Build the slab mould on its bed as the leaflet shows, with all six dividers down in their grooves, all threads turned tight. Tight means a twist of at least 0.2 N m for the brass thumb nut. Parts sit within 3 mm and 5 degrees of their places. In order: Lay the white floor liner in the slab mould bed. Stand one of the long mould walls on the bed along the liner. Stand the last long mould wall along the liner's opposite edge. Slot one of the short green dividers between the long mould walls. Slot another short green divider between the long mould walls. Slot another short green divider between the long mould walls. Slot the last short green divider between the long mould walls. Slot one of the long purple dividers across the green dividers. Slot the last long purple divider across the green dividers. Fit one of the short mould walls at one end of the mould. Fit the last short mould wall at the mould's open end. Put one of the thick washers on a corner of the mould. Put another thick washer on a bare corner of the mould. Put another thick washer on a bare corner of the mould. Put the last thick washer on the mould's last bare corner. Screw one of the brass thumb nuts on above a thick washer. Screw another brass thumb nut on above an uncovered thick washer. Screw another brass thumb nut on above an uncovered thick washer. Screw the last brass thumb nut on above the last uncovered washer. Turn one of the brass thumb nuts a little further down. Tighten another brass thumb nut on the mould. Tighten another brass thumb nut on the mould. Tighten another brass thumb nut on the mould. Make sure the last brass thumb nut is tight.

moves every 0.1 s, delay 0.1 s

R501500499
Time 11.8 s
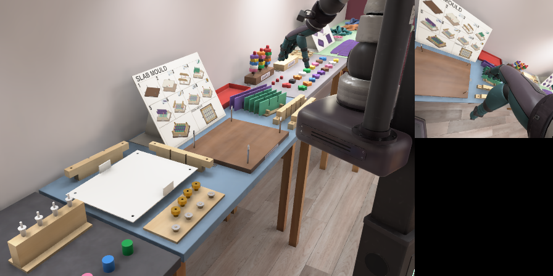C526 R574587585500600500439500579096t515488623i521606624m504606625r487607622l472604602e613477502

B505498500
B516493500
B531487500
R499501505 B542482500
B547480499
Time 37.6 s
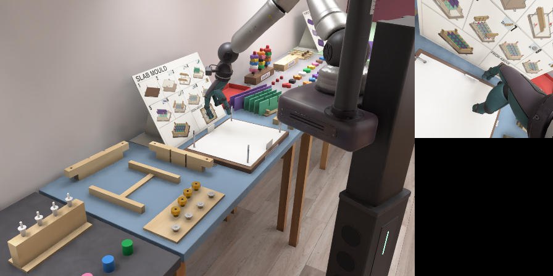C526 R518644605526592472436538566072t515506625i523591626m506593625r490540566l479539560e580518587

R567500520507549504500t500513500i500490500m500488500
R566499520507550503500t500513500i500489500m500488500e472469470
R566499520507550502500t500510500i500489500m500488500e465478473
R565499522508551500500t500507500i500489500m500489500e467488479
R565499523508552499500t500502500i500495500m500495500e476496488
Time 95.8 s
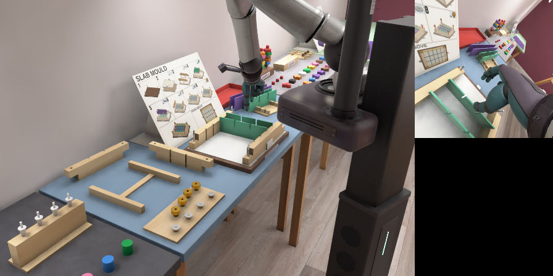C526 R542635615501600509510491599051t515515624i523581626m507582625r491540566l478539560e524512534

R523503558503475501500t500509500i500488500m500488500
R524504559503474501500t500509500i500488500m500488500
R524504560503474501500t500509500i500487500m500488500
R525505560502474501500t500510500i500489500m500488500
R525505560502474501500t500510500i500494500m500495500
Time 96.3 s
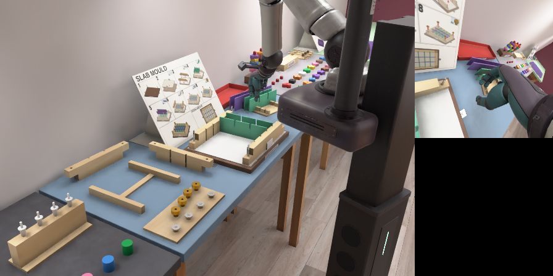C526 R551637641496599512471487595019t515529625i524562626m507563626r491540566l478539560e553510570

R525504557502475502500t500504500i500496500m500494500
R524504554502477502500t500504500m500497500e580521540
R523504552502478502500t500503499i500496499m500497499e567527532
R522505552502479501500t500502500i500499500m500499500e544534527
R522508549502480501500e526540524
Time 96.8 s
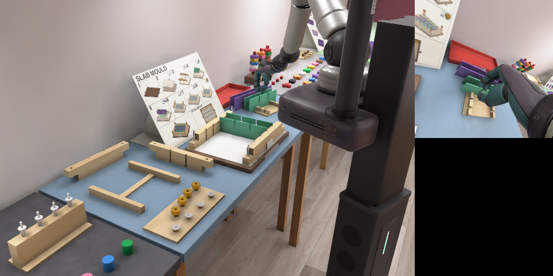C526 R559638664490599513443484581010t515534624i524558625m507559625r491540566l478539560e585519588

R518513540501483501500i500501500e513543521
R514516529501487500500
R508512515501492500500
R504505506
hold
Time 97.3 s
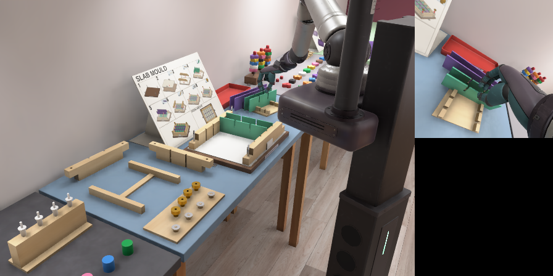C526 R565644677488598512429483569011t515534625i524559625m507560626r491540566l478539560e588533594

hold
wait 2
R499500498
hold
R498499497
R499499498
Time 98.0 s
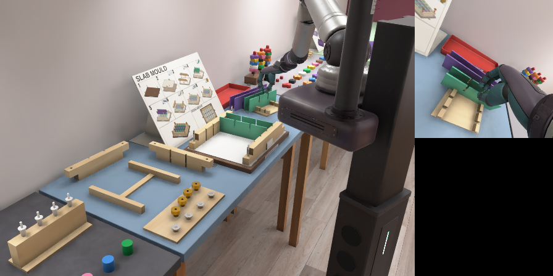C526 R564644676488598512430483569011t515534625i524559625m507560626r491540566l478539560e588533594

hold
hold
R500506499
R500512498
R500516498
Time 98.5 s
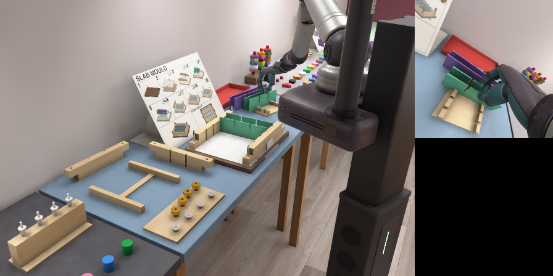C526 R564647676488598512430483569011t515534625i524559625m507560626r491540566l478539560e588534595

R501515499500501500500
R501510499
hold
R500500499
hold
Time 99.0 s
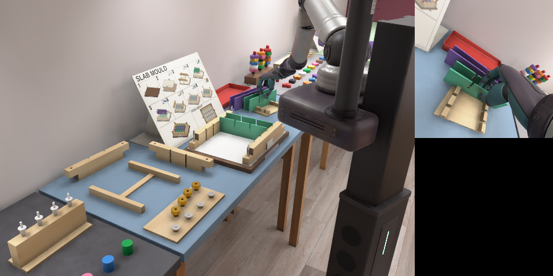C526 R564650676488598512430483569011t515534625i524559625m507560626r491540566l478539560e588537596

hold
Rt501507499i498498500m499496499
hold
Ri498498500m499496499
Rt500503500i499497500m499496499
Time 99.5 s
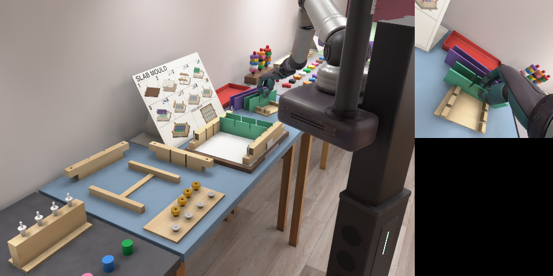C526 R564650676488598512430483569003t516539624i522558625m506557625r491540566l478539560e588537596

Rt500504500
Rt500506498i499496499m499495498
Rt500508498i499495499m499495498
Rt499506498i499494498m499494497
Rt500507498i500494498
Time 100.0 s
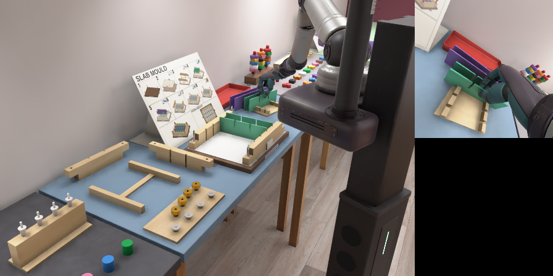C526 R564650676488598512430483569000t515540625i521555626m504555625r491540566l478539560e588537596

Rt499506498
hold
hold
hold
R500484499
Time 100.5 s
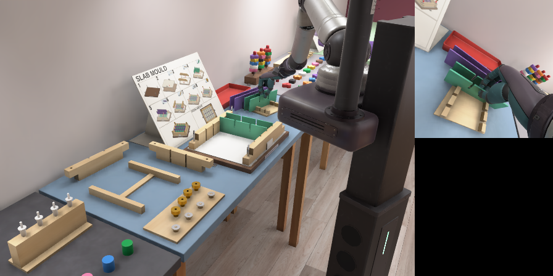C526 R564650676488598512430483569000t514539625i521554625m503554624r491540566l478539560e588537596

R500467499
R500448499
R499440495500501500500
R494442484499505500500e492449475
R487451470499511500500
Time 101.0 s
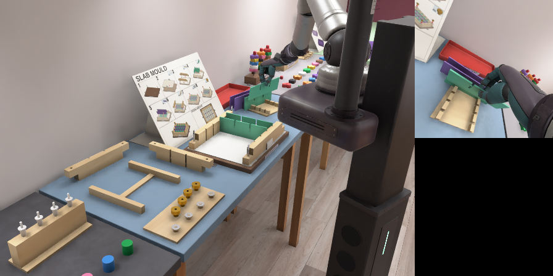C526 R564630675488598513432483571000t514539625i521554625m503554624r491540566l478539560e586522589

R481469456499516500500
R478485448498519499500
R476497442497520499500e463467468
R476501440497521499500e441475464
R476501439498522499500e428481458
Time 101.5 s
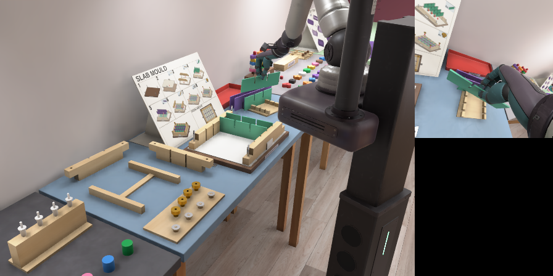C526 R555623653492599513454485587000t514539625i521554625m503554624r491540566l478539560e575503574

R476500438498523499500e426487451
R477499438498523499500e426492444
R476499439498523500500e428498436
R476499439498524500500
R476498439499524500500
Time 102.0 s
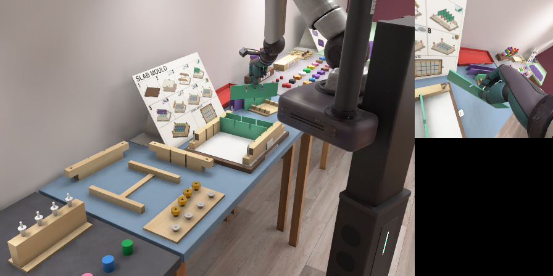C526 R545623625497599511487488598000t514539625i521554625m503554624r491540566l478539560e544500549

R476499439499524500500
R475499440499523500500
R474499440499523501500
R474499440499523501500
R474501440499523501500
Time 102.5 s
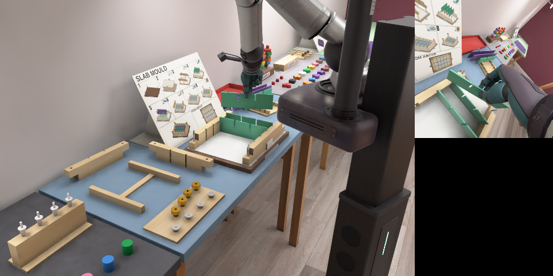C526 R534623595500600509526491596000t514539625i521554625m503554624r491540566l478539560e523510505

R475505441499523501500e491551402
R479513452499519501500e497546429
R485521467500513501500
R492521484500507501500
hold
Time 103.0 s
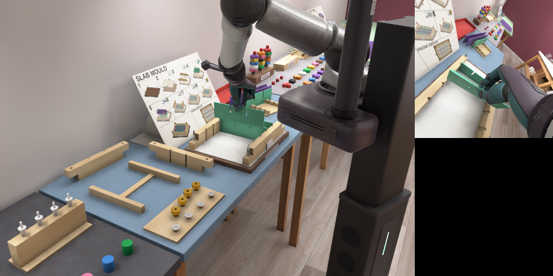C526 R527630578500600508547493588000t514539625i521554625m503553624r491540566l478539560e520529476

R500504499
R501500500
hold
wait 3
R502499502
hold
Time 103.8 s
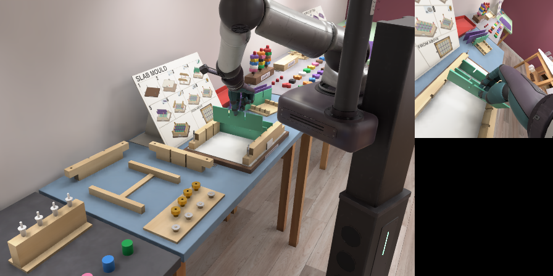C526 R527631578500600508548493588000t514539625i521554625m503553624r491540566l478539560e520530477

hold
hold
R501502500498500501500
R501505501496501503500
R501507502495501504500
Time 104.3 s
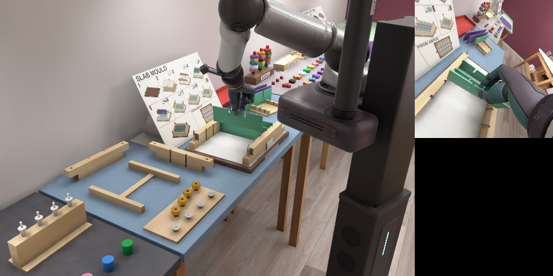C526 R527631578499600506548495588000t514539625i521554625m503553624r491540566l478539560e519528479

R501509502496501503500
R501509501497500502500
R501510499
hold
R502503500
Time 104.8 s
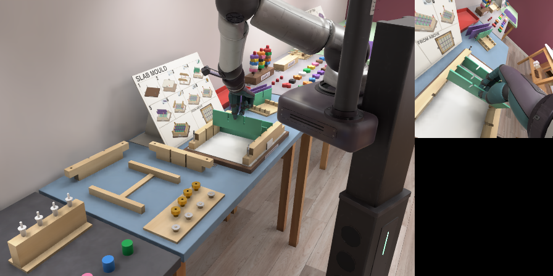C526 R526636578496600502548501587000t514539625i521554625m503553624r491540566l478539560e518526485

hold
hold
hold
R501508499
R501517499
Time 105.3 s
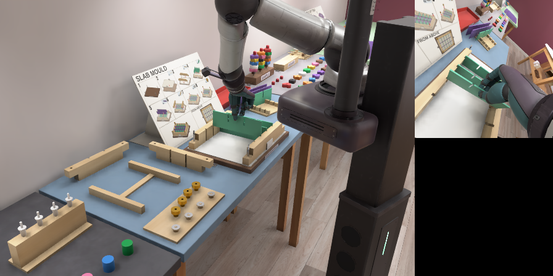C526 R526636579496600502548501588000t514539625i521554625m503553624r491540566l478539560e517527486

R501524500
R502525500500500501500
R502520500
R502515500
R501508500
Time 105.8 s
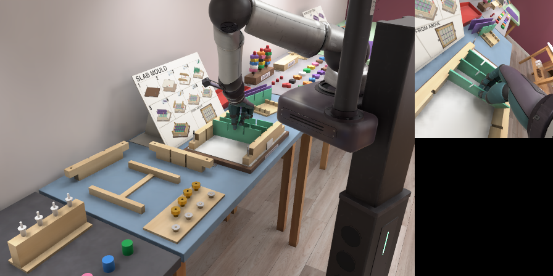C526 R526646579495600502548501588000t514539625i521554625m503553624r491540566l478539560e514533489

hold
hold
Rt500502499i500498499m501499500
Rt500501500i500499500m500499500
Rt500499500i500501500m500501500
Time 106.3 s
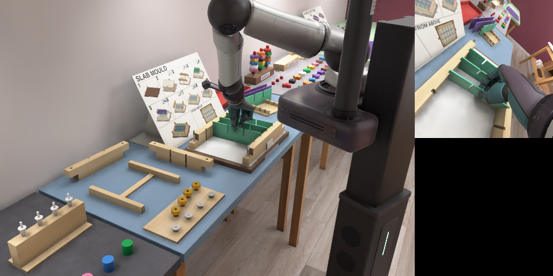C526 R526647579495600502548501588001t514538625i521554625m504554624r491540566l478539560e514533490

Rt500497500i500503500m499503500
Rt500497500i500504500m499504500
R502497500
R502484500t500498499i501502500m501501500
R502469499t501499499i501501500m502501500
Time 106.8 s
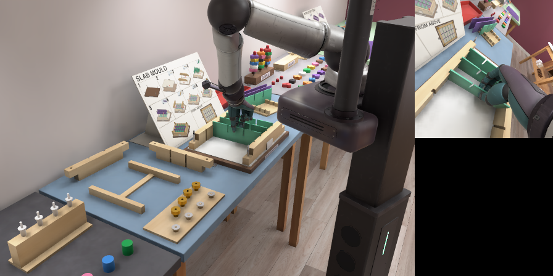C526 R526646579495600502548501588009t514534625i521558625m503557624r491540566l478539560e514532489

R501460499i502501500m502502501
R501461499t501500500m502502501
R502474500i501501500
hold
hold
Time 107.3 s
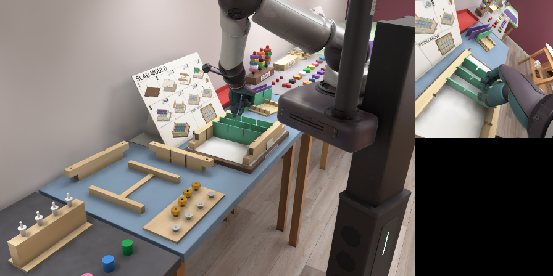C526 R526632578495600502548501588010t515534624i523559625m506559625r491540566l478539560e519523485

R501499500
hold
Rt500494500i500506500m501506500
Rt500482500i500518500m501518500
Rt500471500i500528500m500529500
Rt500464500i500536500m500534500
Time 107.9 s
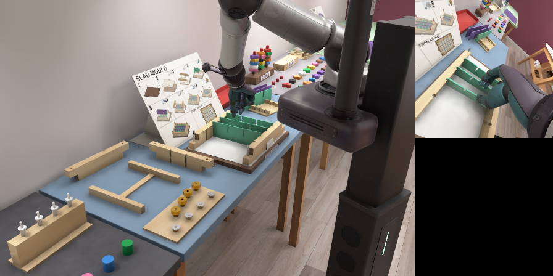C526 R526632578495600502548501588053t515513625i523581626m506581626r491540566l478539560e519523485

Rt501472500i500528500m500530500
Rt501482498m500520499
Rt500491498i500507499
Ri500503499m500503500
hold
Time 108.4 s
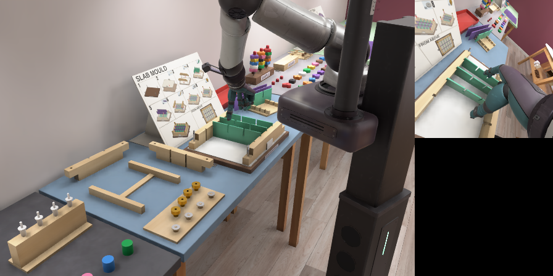C526 R526632578495600502548501588096t515487623i523604625m506607625r491540566l478539560e519523485

hold
R506500514501495499500t500505502i500494501m500494500
R512502530502489499500t500512502i500488501m500488500
R517503548502483499500i500490500
R521504557502480499500t500512501m500488500
R522504562503478498500t500507500i500494499m500488500
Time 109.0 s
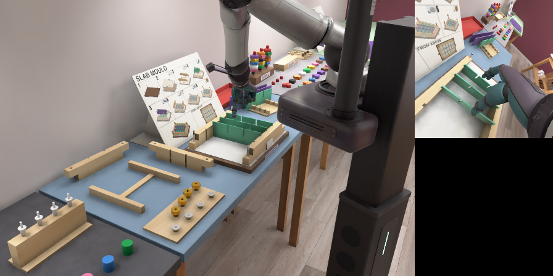C526 R531633593496600503533499595079t515499626i523592626m506594625r491540566l478539560e518517506

R523504562503477499500i500490500m500488500
R522503562504476499500t500502498i500489500m500488500
R522503563504476500500t500507499i500489500m500488500
R523503563504476500500t500510500i500489500m500488500
R523503563503477500500t500511500i500488500m500488500
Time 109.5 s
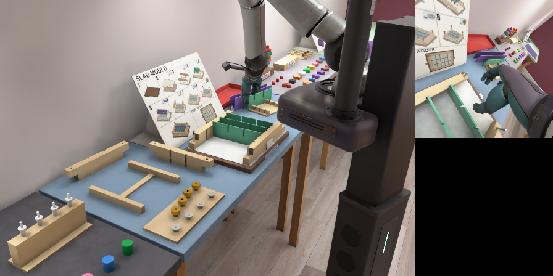C526 R540636621497600506497493600052t515509624i523577626m506575626r491540566l478539560e534509549

R523504563503477500500t500511500i500487500m500487500e564503571
R523504563504477501500t500510500i500487500m500488500e568508565
R523504563504476501500t500511500i500494500m500494500e575512559
R523504562504477501500t500511500i500494500m500496500e581516553
R522503556503479501500t500512500e581520544
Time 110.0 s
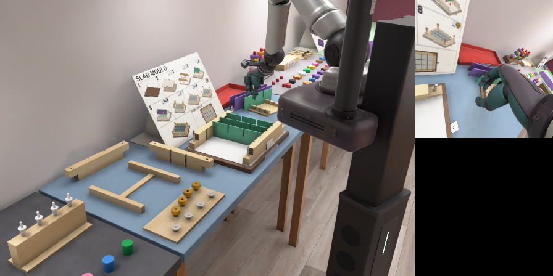C526 R549638649495599510463489592022t515525625i523562626m506561626r491540566l478539560e564512578

R520503551503481502500t500502499i500496499m500497499e578524535
R518502547503483502500t500501500i500499500m500500499e568528528
R518503547503483501500t500502500e543532522
R518503547503483501500t500505500i500501500m500501500e518536519
R516508541502484501500
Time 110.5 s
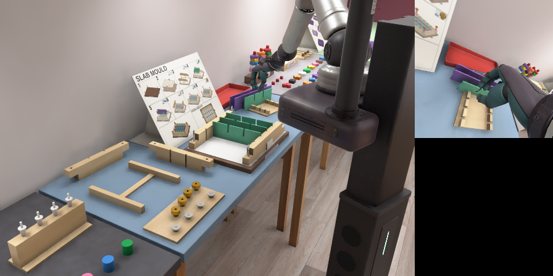C526 R556639672490599512439484578013t515532625i523559626m506559625r491540566l478539560e588524591

R513514533502487501500
R509514522501491500500
R505509511
hold
hold
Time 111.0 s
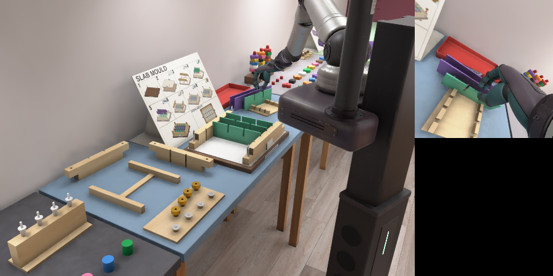C526 R560644681488599512429483569011t515534624i523559625m506559625r491540566l478539560e588536595

hold
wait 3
R499499498
hold
hold
hold
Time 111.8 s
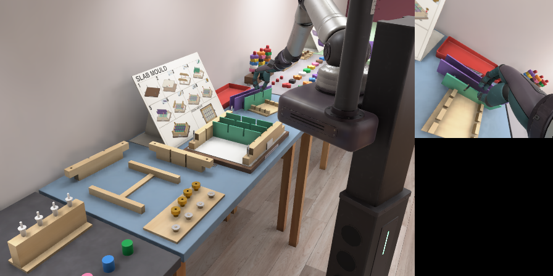C526 R559644681488599512430483569011t515534624i523559625m506559625r491540566l478539560e588536595

R500505498501500501500
R500512498
R500517498
R499516499
R500510499
R500504499
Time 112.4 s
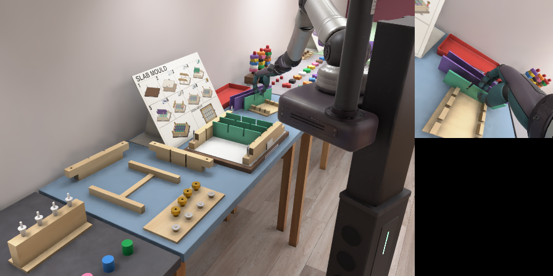C526 R559650681487598513430482569011t515534624i523559625m506559625r491540566l478539560e589541596

hold
hold
hold
Rt500505500i498498500m499497500
hold
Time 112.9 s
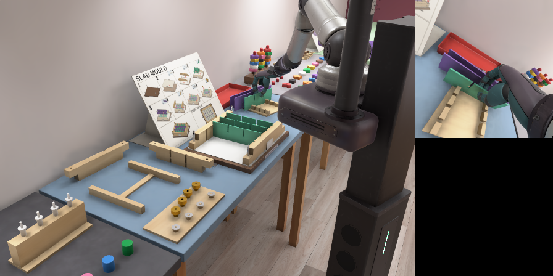C526 R559650681487598513430482569011t515534624i523559625m506559625r491540566l478539560e589541597

Rt500505500i498497500m499497500
Rt500504500i499497500m499496499
Ri500497500m499496499
Rt500504499i500496499m499495499
Rt500505498i500494498m499495498
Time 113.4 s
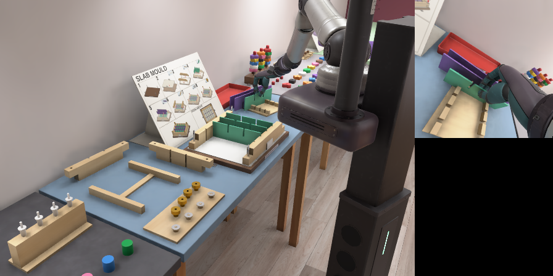C526 R559650681487598513430482569002t515539625i521555626m504555625r491540566l478539560e589541597

Rt500504498m500494497
Rt500505498i499494498
Rt500508497i499494498m500494497
Rt501511497m500495497
hold
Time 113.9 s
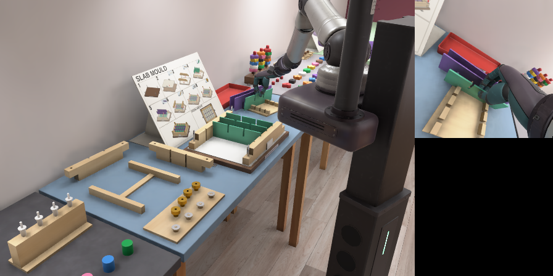C526 R559650681487598513430482569000t515538624i521553625m503553624r491540566l478539560e589541597

hold
R500483499
R500466499
R500447499e495462488
R499439495500501499500e494454483
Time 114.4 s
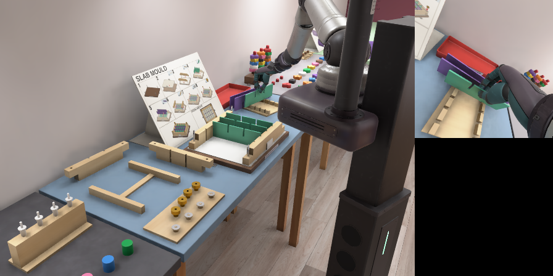C526 R559641681487598513430482569000t515538625i521553625m504553624r491540566l478539560e588534594

R494442483500506499500
R488452469499510500500
R484470457499514500500
R482485452499515500500
R482497450498515499500e488468476
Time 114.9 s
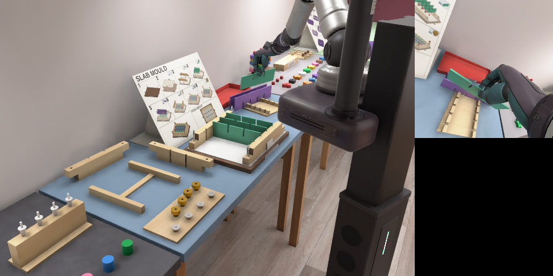C526 R555622669489598514441482579000t515538625i521553625m504553623r491540566l478539560e587511583

R482501450497515499500e463474475
R482501450497515499500e443478471
R481500447498516499500
R480499442499518500500
R478499438499520500500
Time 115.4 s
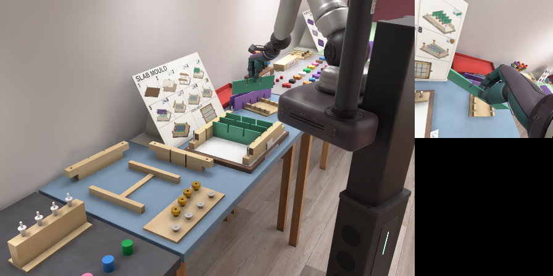C526 R546623642494599513464486592000t515538625i521553625m504553623r491540566l478539560e565501568

R478499437498522500500
R477499437498522500500
R478499436498521500500
R477499436499521500500
R477499436498521500500
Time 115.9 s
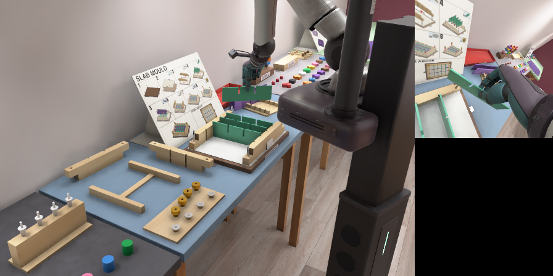C526 R537623617497599511493488599000t515538625i521553625m504553623r491540566l478539560e536500538

R476499436498521500500
R476499437499521501500
R476499437499521501500
R476499437499521501500e488552386
R476501437499521501500e502553396
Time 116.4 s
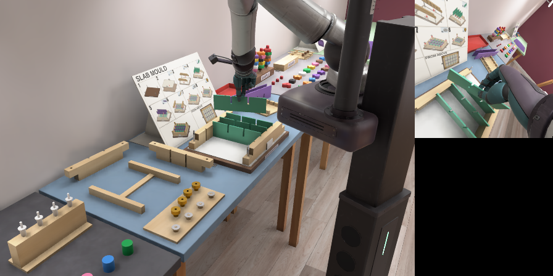C526 R527623585499600509528492596000t515538625i521553625m504553623r491540566l478539560e522516490

R477505438499521501500
R480512448499518501500
R486521463499513501500
R493522480500507500500
R497515492
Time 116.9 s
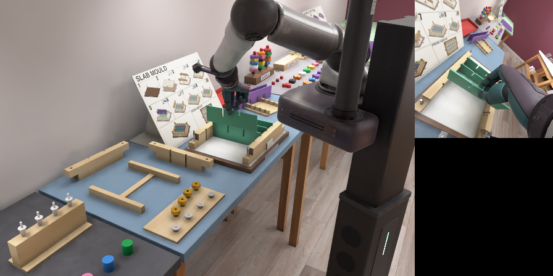C526 R520629567500600508547493588000t515538625i521553625m504553623r491540566l478539560e526534464

hold
hold
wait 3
R502500501
hold
hold
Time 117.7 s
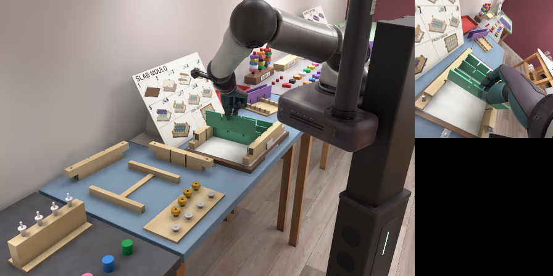C526 R520631567500600508547493588000t515538625i521553625m504553623r491540566l478539560e525535463

hold
R502502501498500502500
R502505502496499504500
R502507503495499505500
R502508503495499505500
R501510501
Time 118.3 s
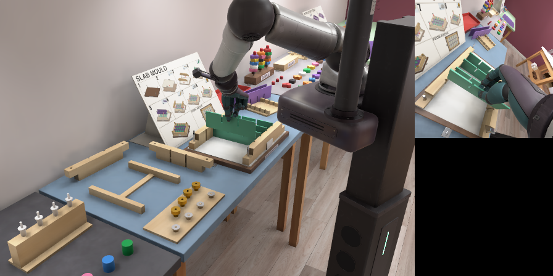C526 R520633567496600504547498588000t515538625i521553625m504553623r491540566l478539560e523530470

R501510500
R501507500
hold
hold
hold
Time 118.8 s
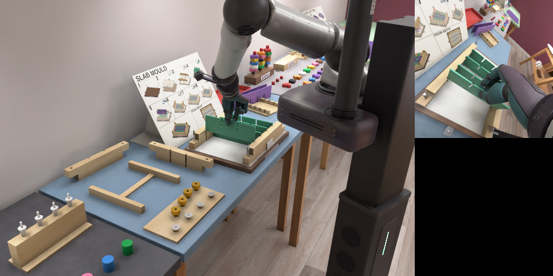C526 R520636568494600502546501589000t515538625i521553625m504553623r491540566l478539560e522530472

R501509499
R501518499
R501524500
R501524500
R502520500
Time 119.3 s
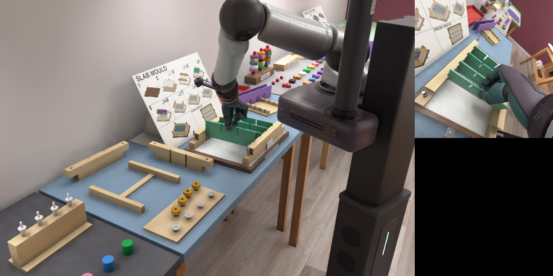C526 R520643567495600502546501589000t515538625i521553625m504553623r491540566l478539560e519535474

R502515500
R502508500
hold
Rt500504498i500499499m501500500
Rt500507498
Rt501510497m501499501
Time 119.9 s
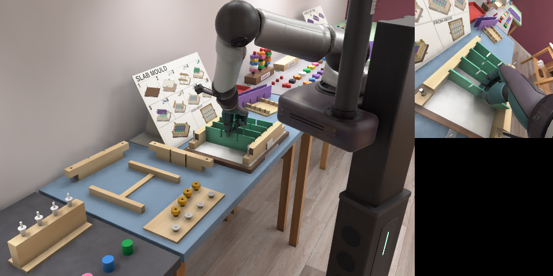C526 R520647567494600502546501589000t515538624i521554625m504553624r491540566l478539560e518537475

Rt501508497m500498500
Rt500502499i500499500m500499500
Rt500498500i500501500m499500499
Rt500496500i500503500m499503499
hold
hold
